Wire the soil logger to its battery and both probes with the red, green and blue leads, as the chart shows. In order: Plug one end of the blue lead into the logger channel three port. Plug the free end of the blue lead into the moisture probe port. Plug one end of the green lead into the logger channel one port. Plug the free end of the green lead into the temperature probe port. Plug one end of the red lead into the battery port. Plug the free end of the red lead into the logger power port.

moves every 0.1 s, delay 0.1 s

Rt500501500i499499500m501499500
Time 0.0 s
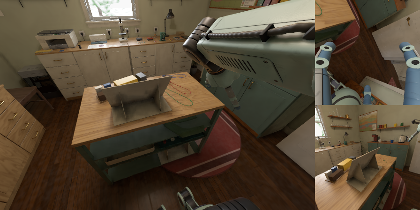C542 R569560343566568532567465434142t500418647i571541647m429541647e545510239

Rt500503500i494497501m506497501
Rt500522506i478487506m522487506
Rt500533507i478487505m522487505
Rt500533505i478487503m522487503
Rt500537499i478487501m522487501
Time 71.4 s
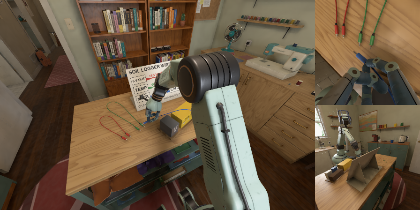C542 R487635368468593480579538548012t500528600i506501643m493501644e527533309

R505490508
R508485512500501500500
R512481515500502500500
R519478518499504500500
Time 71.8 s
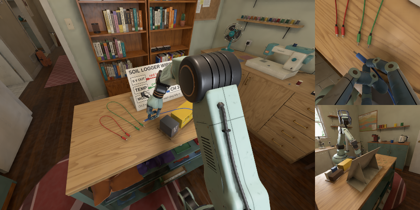C542 R490629372467593481580538547012t500528601i506501643m493501644e529532309

R525477520499506501500
R532477519500507501500
R537479517500508501500
R541483513499510500500
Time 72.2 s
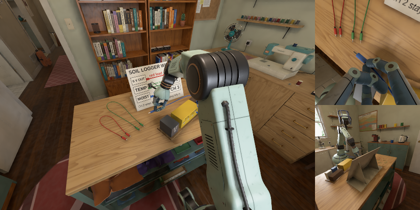C542 R502619381465592484583539539012t500528600i506501643m493501644e534532310

R544487510499511500500
R545490507500511501500
R547492504500511501500
R547495501500511500500
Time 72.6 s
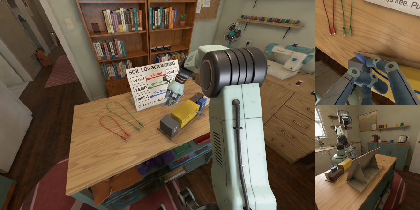C542 R521614385461591489588541525012t500528601i506502644m493501644e542530309

R547497499500512500500
R546499498500512500500
R547500497500512500500
R546502495499512500500
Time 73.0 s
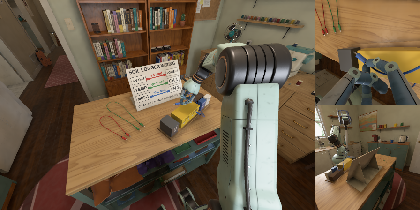C542 R542613384459591496591541509012t500528600i506502644m493501644e549528306

R546504494500513500500
R546506494500514500500
R546508494500514500500
R545511495500515500500
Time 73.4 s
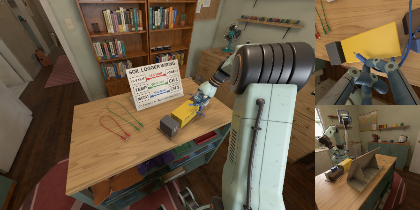C542 R562615382458591505590542490012t500528600i506502644m493501644e557527305

R545513496500516500500
R542515498500517500500
R539517500500518500500
R534520504500518500500
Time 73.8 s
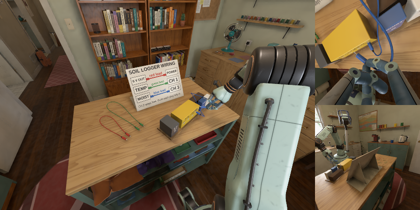C542 R582621381460590515584543468011t500528601i506502644m493501644e564529306

R527522508500518500500
R519523513500517500500
R513522516500515499500
R507519517501514499500
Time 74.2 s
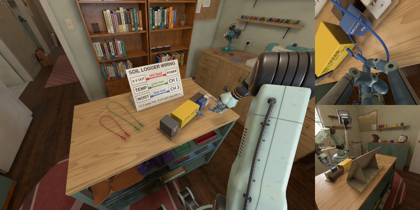C542 R593630386464590525573544447012t500528600i506502644m493501644e569533310

R503517516501512500500
R500513513501508500500
R499509510500505499500
R499504505500503499500
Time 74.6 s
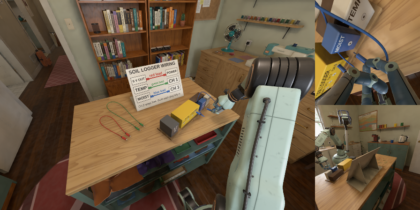C542 R594637392468590530564544437011t500528601i506502644m493501644e570536313

R500501501
hold
hold
R498500501501502501500
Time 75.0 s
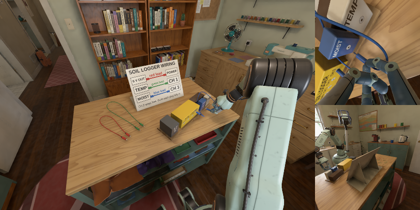C542 R594638393469590531563544436012t500528600i506502644m493501644e570536313

R497500502501504501500
R497500503501504501500
R496500503502504501500
R496501503502503501500
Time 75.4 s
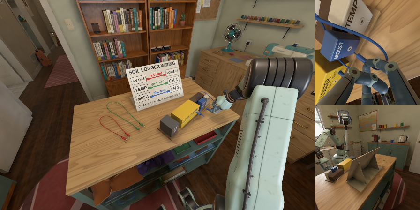C542 R593638394470589534559546434012t500528600i506502644m493501644e569536313

R496501503501503501500
R496501504
R497500503
R498500503
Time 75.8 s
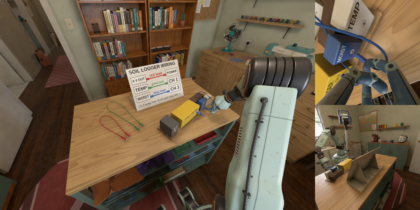C542 R591638396470588536556547432012t500528601i506502644m493502644e568536313

R497500503
hold
Rt500500501
hold
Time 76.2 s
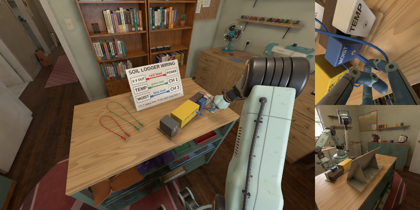C542 R590638396470588536557547432013t500528601i506504644m493504644e568536313

R499500501t500500502
hold
R501500499
R503500497
R504500496
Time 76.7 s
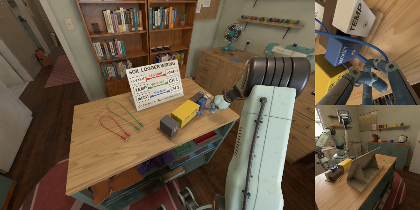C542 R591638396470588536557547432012t500528603i506502644m493503644e568536313

R504500495
R503500497
hold
hold
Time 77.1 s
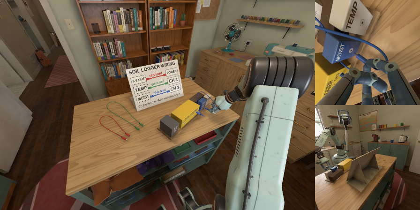C542 R592638394470588536556547432012t500528603i506502644m493502644e569535312

hold
R498499502500501500500
R497498504501502501500
R497498504
R497499503
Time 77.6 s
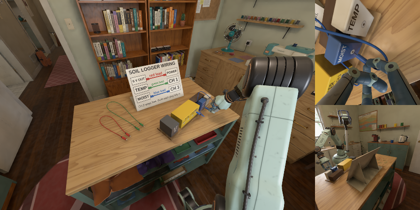C542 R591637396470588538555548432012t500528603i506502644m493502644e568535312

R497500504
R498500503
R499500502
R499500501
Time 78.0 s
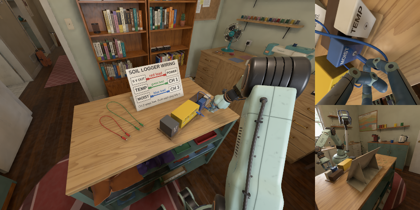C542 R590637397470588538555548432012t500528603i506502644m493503644e568536313

hold
hold
R498500502
R497499503
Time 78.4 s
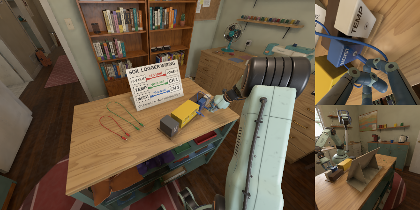C542 R590637397470588538555548432012t500528603i506503644m493503644e568536313

R496499504
R495499505
R495500505
R495500505
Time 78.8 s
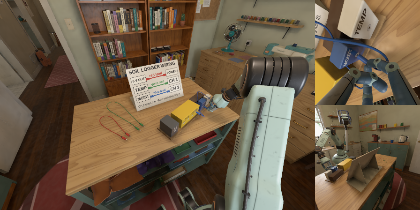C542 R589637399470588538555548432014t500528603i506505645m493506645e567536313

R495500505
R494500506t500500499
R494500507m507493495
R494500507i490493494
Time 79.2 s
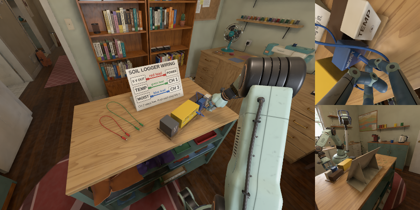C542 R587637400470588537555548432016t500528602i507507645m493507645e566536314

Rt500500501
Rm508491495
R498501502
R500502499
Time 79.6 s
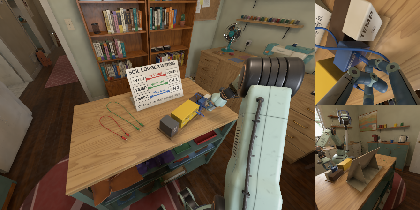C542 R587636400470588537555548432016t500528603i507507646m493508645e566536314

R502502498
R503501498
Rt500500498i490497494m508495495
Rt500500499m509497496
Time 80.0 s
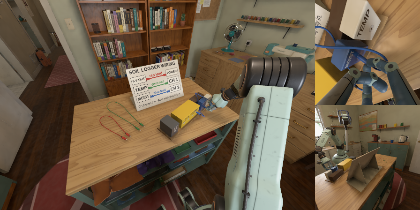C542 R588637399470588538555548432013t500529602i507502645m493503644e567536314

R500500500i490499495m509498496
Rt500500501
Ri508505501m493504500
Ri509505499m491505499
Ri509505499m491505499
Ri511506501m491506501
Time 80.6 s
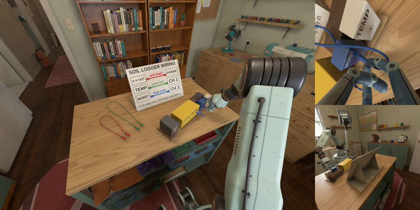C542 R588637399470587538555548432021t500529603i512505644m488506644e567536313

Rt500500499i505504503m496503502
Ri502503503m499502503
hold
hold
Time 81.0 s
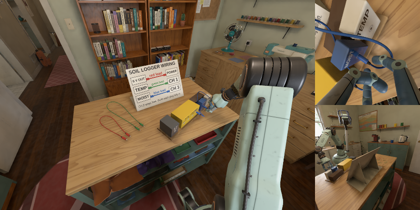C542 R588637399470587538555548432029t500529601i517510646m483510647e567536313

hold
Rt500500501
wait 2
R503494498
R506486496
R510476493
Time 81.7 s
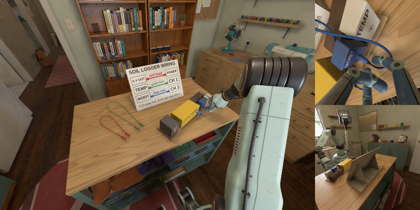C542 R589635398470587538555549432029t500529602i517510646m483510647e567535312

R513470491500499500500
R510471490500495500500
R504475489499489500500
R496477488499481500500
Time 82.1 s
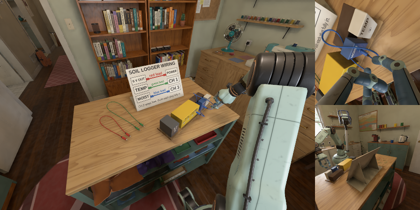C542 R593623394468587536558548435029t500529603i517510646m483510647e568531308

R488479486499475500500
R476481486499469499500
R463483486499464499500
R453487487499461499500
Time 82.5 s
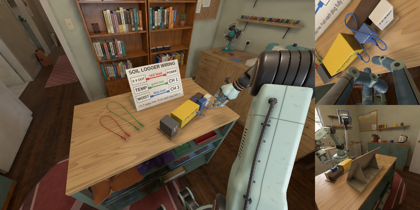C542 R586614388458589520580546463029t500529602i517510647m483510647e565530307

R446491488500460500500
R440496490500461500500
R438499492499462499500
R437502493500462499500
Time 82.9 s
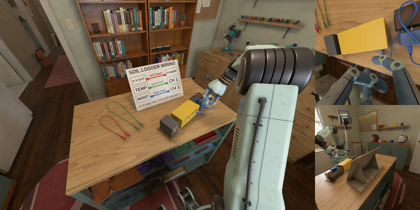C542 R562611382456590494589544513029t500529603i517510647m483510647e555530310

R437504494500463500500
R436505494500464500500
R438508495500465500500
R438510496500465500500
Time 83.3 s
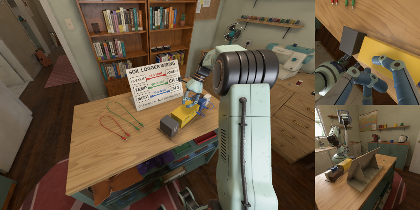C542 R534613379468590472569543558029t500529602i517510647m483510647e543534314

R438511496501465500500
R438513496501464500500
R438514497501463501500
R439516498501463501500
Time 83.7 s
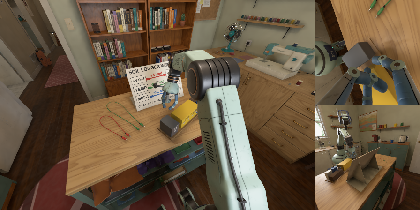C542 R508618377488591460528542586029t500529603i517510647m483510647e528542319

R441518498501462501500
R446520498501462501500
R450522498502462501500
R458522498502463501500
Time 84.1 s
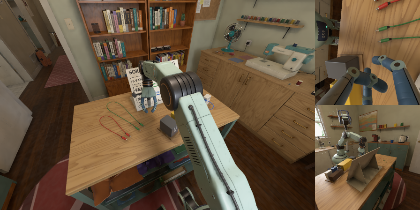C542 R484626376511591461476541588029t500529602i517510647m483510647e511556322

R466522499501465501500
R477520500501470501500
R487518500501474501500
R494513499501481501500
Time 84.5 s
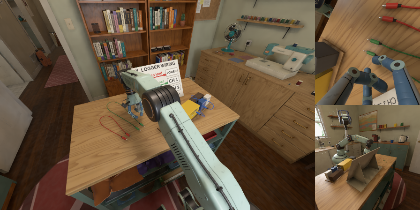C542 R471635376527592472436539567029t500529602i517510647m483510647e501564321

R497509499501487501500
hold
hold
R500500500500500500500
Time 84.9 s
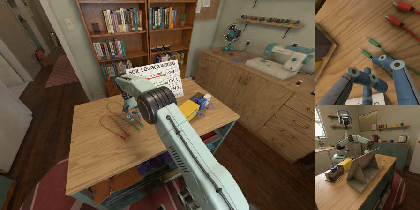C542 R470639376530593477426538556029t500529603i517510647m483510647e499563320

hold
Ri495497500m505497500
hold
hold
hold
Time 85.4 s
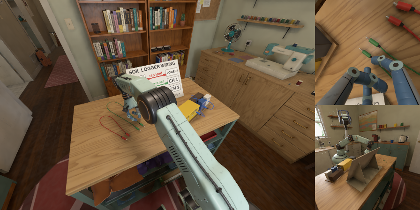C542 R470639376530593477426538555023t500529602i513508647m487508647e499563320

hold
hold
hold
hold
hold
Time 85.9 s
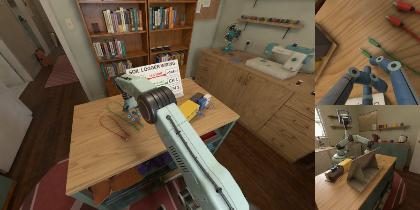C542 R470639376530593477426538555021t500529602i512507646m488507647e499563320

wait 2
Rt500500499
hold
R501502500
R502509499t500500501
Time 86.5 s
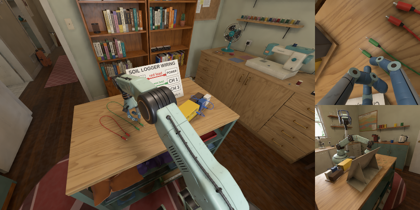C542 R470639376530593477426538555021t500529602i512507646m488507647e499563320

R503516498
R503519498
R502519499
R501514499500501500500
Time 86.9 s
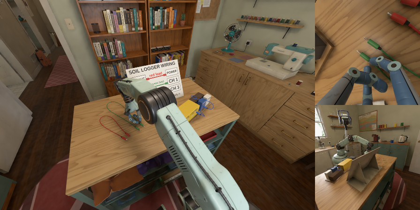C542 R471647375530593477426538555021t500529603i512507646m488507647e499564321

R500509500t500500499
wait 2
Ri500502501m500502501
Ri500503502m500503502
Rt500500501i500504502m500505502
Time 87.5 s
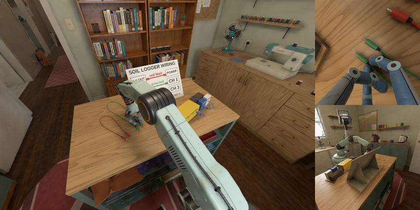C542 R471649375530593477426538556020t500529602i512506646m488506646e499565321

Ri500505502
Ri500506501m500506501
hold
hold
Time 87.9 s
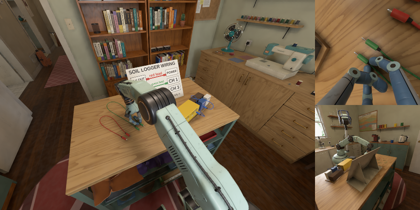C542 R471648375530593477426538556021t500529603i511507647m489507647e499565321

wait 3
Ri491494496m509494496
Ri483490489m517490489
hold
Ri488496492m512495492
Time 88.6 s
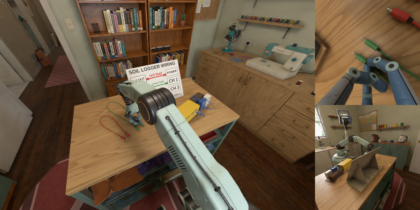C542 R471649375530593477426538556013t500529603i508500644m493501644e499565321

Ri489500495m510499495
Ri490501495m510500495
Rt500500499
hold
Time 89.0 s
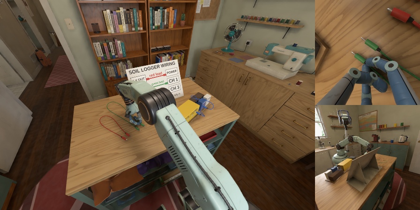C542 R471649375530593477426538556013t500529602i508500644m492501644e499565321

hold
R500493500
R501485500
R503479501
R504476502
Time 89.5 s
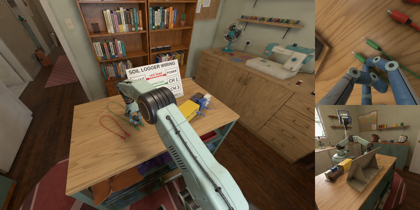C542 R471645375530593477426538556013t500529602i508501644m492501644e500563320

R504479502
R503484502
R502492501
hold
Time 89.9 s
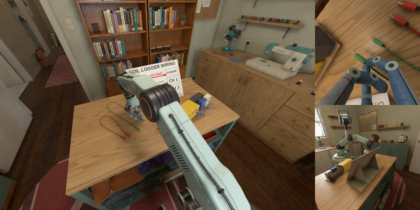C542 R473637376530593477426538556013t500528602i508501644m492501644e501560320

hold
R504496502500501500500
R510491504500503500500
R517486505500505500500
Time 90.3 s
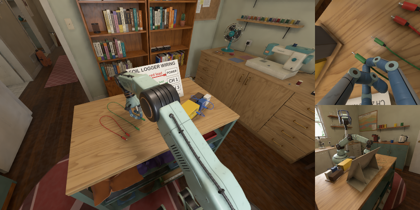C542 R474635376530593477427538557013t500529602i508501644m492501644e503559320

R522483506500507500500
R528480507500509500500
R534479507500510500500
R539478505500511500500
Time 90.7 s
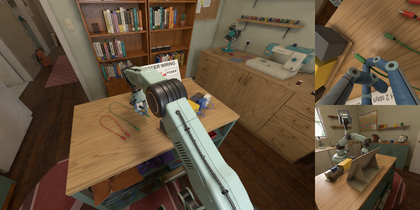C542 R485627379527593474434537565013t500529602i508501644m492501644e510553320

R542478504500512500500
R543479502500513499500
R543481501499513499500
R544483499499513500500
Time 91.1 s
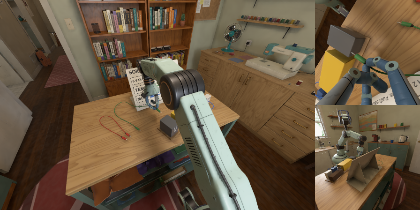C542 R503618380521593469447537576013t500529602i508501644m492501644e521545319

R545485498500513500500
R545486496500514499500
R546487495500515499500
R547489494500516499500
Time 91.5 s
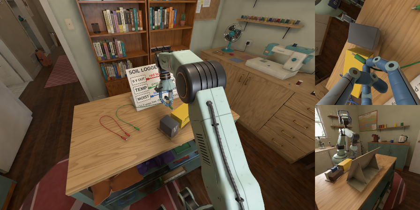C542 R522612379514593465464538585013t500529602i508501643m493501644e531538316

R546491492500517500500
R544494491500517500500
R544496490499518499500
R540498489499518499500
